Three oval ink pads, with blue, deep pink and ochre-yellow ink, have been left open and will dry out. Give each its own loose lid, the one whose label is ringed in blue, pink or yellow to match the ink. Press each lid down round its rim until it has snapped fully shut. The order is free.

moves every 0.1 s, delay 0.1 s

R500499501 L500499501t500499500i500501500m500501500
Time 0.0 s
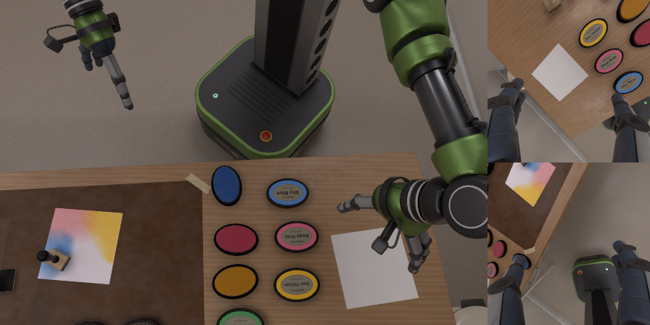C569 R429670355496596471437520575126t500425646i512574647m488574647e456617463 L555671279501599484425511566126t500575645i512426647m488426647e553608362

L495502499499497501500t500491500i500509500m500509500
L489508495497493503500t500493502i500503501m500503501
L477517490494486506500t500488504i500509503m500509503
L467526484490480509500t500497499i500504499m500504499
L459532480487475510500t500500498i500502499m500502499
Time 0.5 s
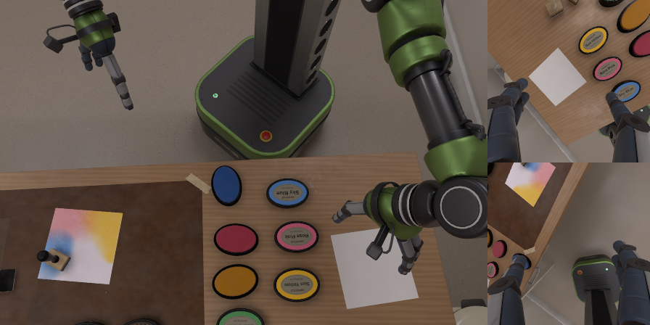C569 R429670355496596472437520575126t500425646i512574647m488574647e456617463 L550675276498598479418511556111t500564648i512435649m488435649e552609363

L455535478485473510500t500502497i500500498m500500498
L453536478484472509500t500500499i500500499m500500499
L452536477483471508500t500487503i500510502m500510502
L456533480484474507500t500498500i500502500m500502500
L464527483486478505500t500493501i500505501m500505501
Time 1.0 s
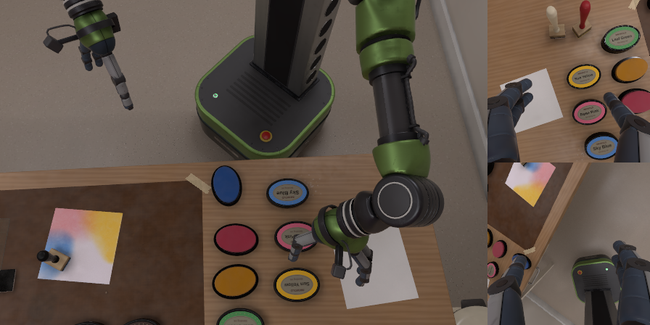C569 R429670355496596472437520575126t500425646i512574647m488574647e456617463 L533688267498592461403508523103t500560647i512439648m488439648e548611367

L474520488489484503500t500505498i500497499m500497499
R500500502 L482514493492488502500
L489508497494493501500
L494503499
hold
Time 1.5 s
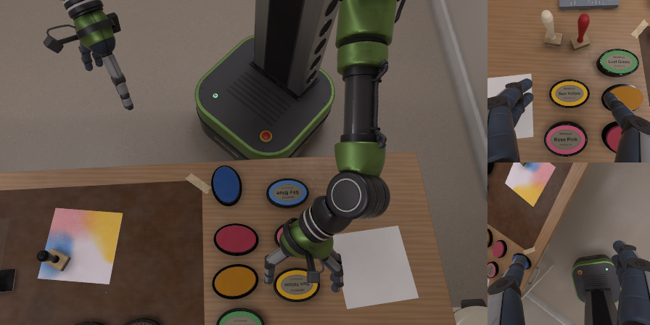C569 R429670355496596472437520575126t500425646i512574647m488574647e456617463 L524696262504586450400506503108t500563645i512438647m488438647e544611369

hold
hold
R500499501
hold
L499498502
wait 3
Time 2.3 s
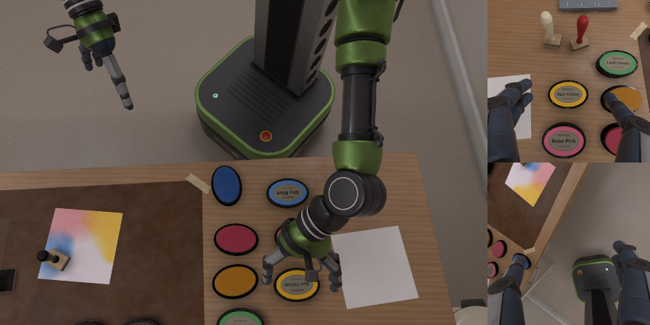C569 R429670355496596472437520575126t500425646i512574647m488574647e456617463 L524695262504586449400506503109t500564645i512438647m488438647e543612369

hold
R500502501 L500501501
R500509502e500509499 L500508501e500508499
R500517502e500518499 L500516501e500518499
R500522502e500524499 L500521501e500524500
R500519501e499522499 L500519501e500522500
hold
